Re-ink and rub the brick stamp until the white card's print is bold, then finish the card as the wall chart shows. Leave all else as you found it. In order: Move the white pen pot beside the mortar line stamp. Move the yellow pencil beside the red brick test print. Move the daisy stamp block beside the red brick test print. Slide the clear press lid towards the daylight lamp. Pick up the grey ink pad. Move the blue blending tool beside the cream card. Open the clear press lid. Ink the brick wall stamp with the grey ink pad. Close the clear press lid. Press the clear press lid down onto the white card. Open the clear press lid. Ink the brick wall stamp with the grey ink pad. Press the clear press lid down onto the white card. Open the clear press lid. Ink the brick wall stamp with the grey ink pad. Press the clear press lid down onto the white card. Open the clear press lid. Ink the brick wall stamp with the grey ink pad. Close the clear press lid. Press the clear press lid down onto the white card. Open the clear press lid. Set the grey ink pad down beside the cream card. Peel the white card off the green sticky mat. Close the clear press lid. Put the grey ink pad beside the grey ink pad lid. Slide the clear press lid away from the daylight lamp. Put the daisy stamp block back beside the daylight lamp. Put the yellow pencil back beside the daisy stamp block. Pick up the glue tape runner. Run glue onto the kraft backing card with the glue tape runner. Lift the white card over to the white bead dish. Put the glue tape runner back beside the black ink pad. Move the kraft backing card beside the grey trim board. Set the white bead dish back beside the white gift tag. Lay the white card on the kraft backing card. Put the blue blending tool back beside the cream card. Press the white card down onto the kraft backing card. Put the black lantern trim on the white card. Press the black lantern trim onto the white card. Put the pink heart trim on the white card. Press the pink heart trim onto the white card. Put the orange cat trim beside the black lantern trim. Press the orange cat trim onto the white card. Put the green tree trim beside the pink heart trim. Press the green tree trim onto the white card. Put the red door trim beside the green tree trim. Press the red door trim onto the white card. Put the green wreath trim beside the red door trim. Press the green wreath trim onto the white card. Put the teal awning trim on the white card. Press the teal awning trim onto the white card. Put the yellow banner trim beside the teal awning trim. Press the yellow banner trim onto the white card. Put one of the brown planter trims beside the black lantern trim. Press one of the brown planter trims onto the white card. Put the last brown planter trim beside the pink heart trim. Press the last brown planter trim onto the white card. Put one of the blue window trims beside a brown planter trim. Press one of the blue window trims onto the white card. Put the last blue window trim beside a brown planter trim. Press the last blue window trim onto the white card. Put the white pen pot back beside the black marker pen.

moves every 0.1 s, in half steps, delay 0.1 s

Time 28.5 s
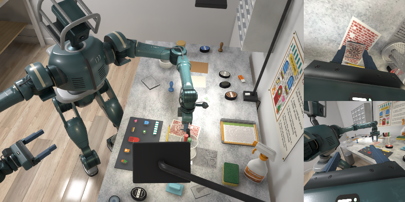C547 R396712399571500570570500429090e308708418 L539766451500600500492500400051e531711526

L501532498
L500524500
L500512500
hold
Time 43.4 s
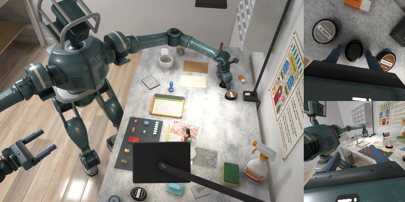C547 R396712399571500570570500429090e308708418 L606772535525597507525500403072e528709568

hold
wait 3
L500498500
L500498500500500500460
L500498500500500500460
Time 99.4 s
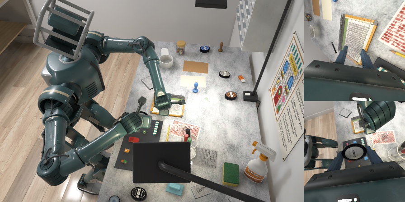C547 R486721432513571569598500482069e415698357 L516756482511575565487566426040e487685511

L504460518513500498500
L505464521
L506464523503500499500
L505466525
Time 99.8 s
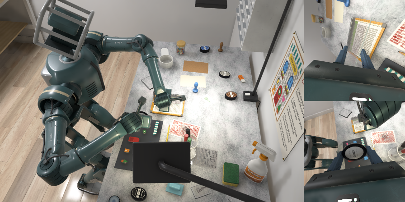C547 R486721432513571569598500482069e415698357 L517748486512571570488571430040e486681513

L505466525
L505468525
L506470528
L506472531495500502500
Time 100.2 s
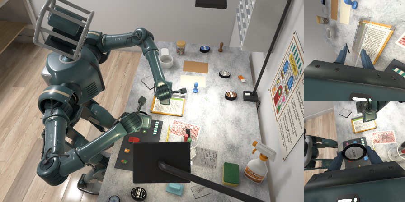C547 R486721432513571569598500482069e415698357 L518741492512571570488571430040e487675519

L505476532487500502494
L506482528483500502500
L503490520479500505500
L503494515478500504500
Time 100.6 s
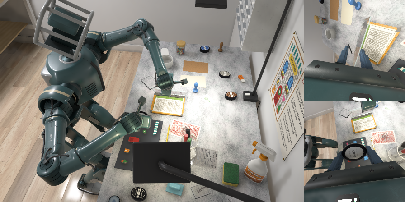C547 R486721432513571569598500482069e415698357 L519737497511579561486562423034e488670530

L503496520475498505490e501482557
L504494527472498506500
L507492533467500507488
L506492535462500507500
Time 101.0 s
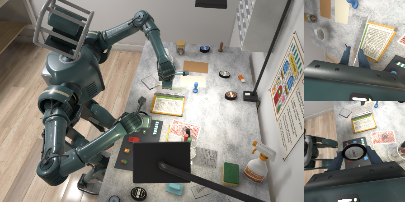C547 R486721432513571569598500482069e415698357 L519736502507590543485544411016e488667546

L506492535462500507496
L507492538462500507500
L508492540463500505500
L508496536469500506500
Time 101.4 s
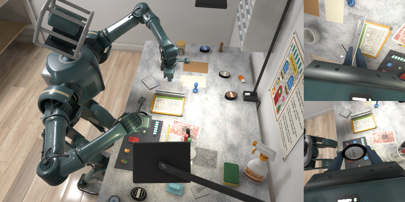C547 R486721432513571569598500482069e415698357 L521734510503599517483517403012e485669567

L506498528475500505500
L504500522477500506500
L505500525477500506500
L507502533472500506500
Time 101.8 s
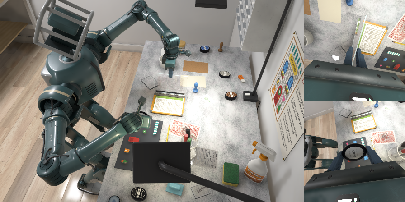C547 R486721432513571569598500482069e415698357 L522734516499600498483498401012e482674580

L507504542466500505488
L507508547462500507500
L510512546462500507500
L509514543462500507500
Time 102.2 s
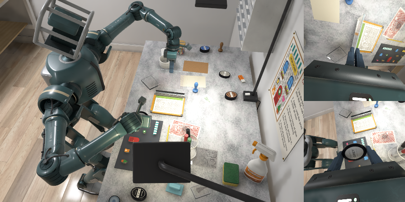C547 R486721432513571569598500482069e415698357 L523735525495596472484472405004e475683596

L509518543464500508500
L509520543464500508500
L508522540464500508500
L506524535465498506500
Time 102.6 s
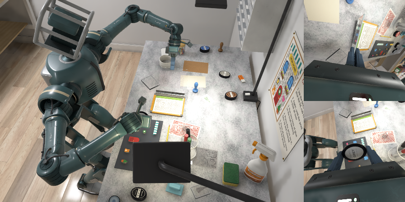C547 R486721432513571569598500482069e415698357 L525740534490584447485446417004e468694605

L504524527468498505500
L503522515475500505500
L502516508480500503500
L502510501487500502500
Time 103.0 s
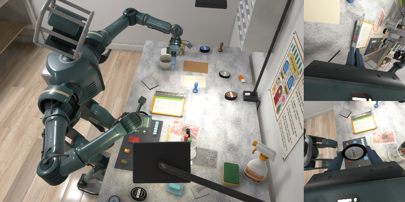C547 R486721432513571569598500482069e415698357 L526744538488572432488431429004e465699608

L499506497493500501500
hold
hold
hold
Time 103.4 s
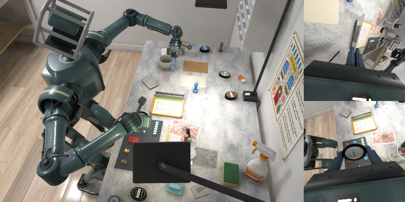C547 R486721432513571569598500482069e415698357 L526745538488570429488428431004e465700609

R506508523
R514514550
R521522577
R524526592
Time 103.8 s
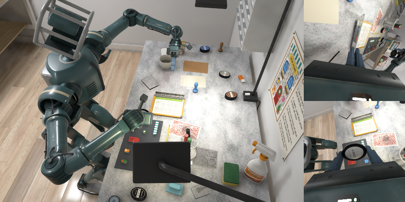C547 R489724441512571569598501482069e422698359 L526745538488570430488429431004e465700609

R526528600e574484530
R525530602
R527528603
R528530601
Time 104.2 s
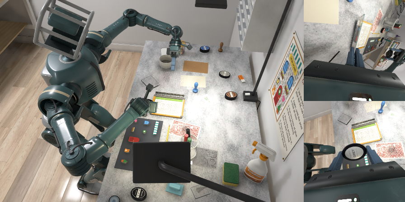C547 R494730463512571569598501482069e438695367 L526745538488570430488429431004e465700609

R529528599
R528528601
R528530601e573490571
R528530601e570492578
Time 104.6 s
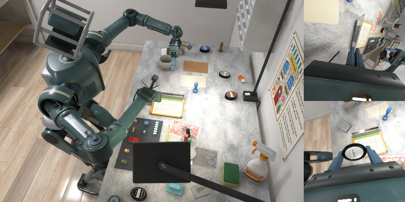C547 R499736484512571569598501482069e455694381 L526745538488570430488429431004e465700609

R529528599501500498500e563494581
R529528599 Le497494501
R529532599
R526540595
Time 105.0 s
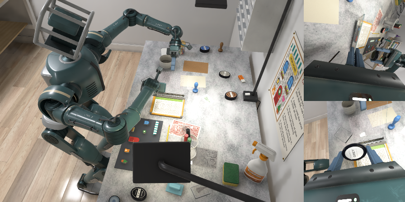C547 R504742506512571570599501483069e467694399 L526745538488570430488429431004e465699609

R520556581
R515566565
R511560544
R508546532
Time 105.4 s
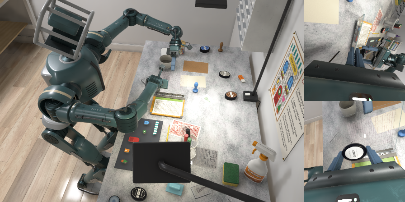C547 R507754520512571570598501483069e473700413 L526745538488570430488428431004e465699609

R507532522
R504522518
R502512510
R501506503
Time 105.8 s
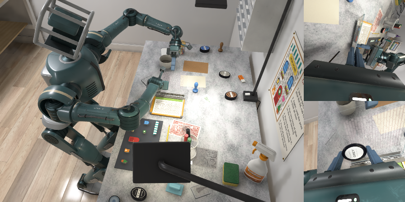C547 R508759524512570570598500482069e475703417 L526745538488570430488429431004e465699608

hold
L499500497497500501500
hold
hold
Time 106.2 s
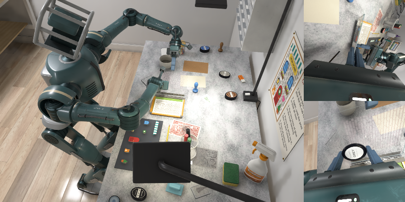C547 R508759524512570570598500482069e475703417 L526745538488570429488428431004e465699609

R502504501
R517504498
R532504495
R540504494
R540504494
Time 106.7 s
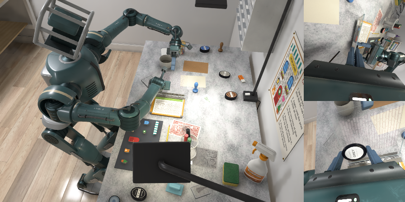C547 R512759523512570570598500482069e475706417 L526745538488570429488428431004e465699609

R540504494
R542504493
R542504493
R542504493
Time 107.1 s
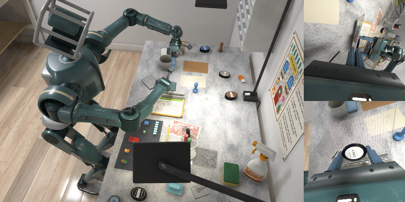C547 R520759522512570570598500482069e475709420 L526745538488570429488428431004e465699609

R542504493
R540502494
R540502494
R540504494
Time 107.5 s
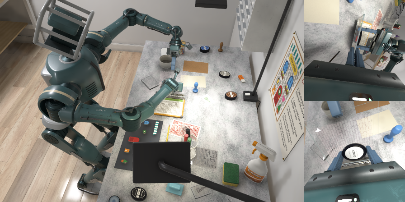C547 R530759520512570570598501482069e475712423 L526745538488570429488428431004e465699609

R541504495
R542502493
R540502496
R538500497
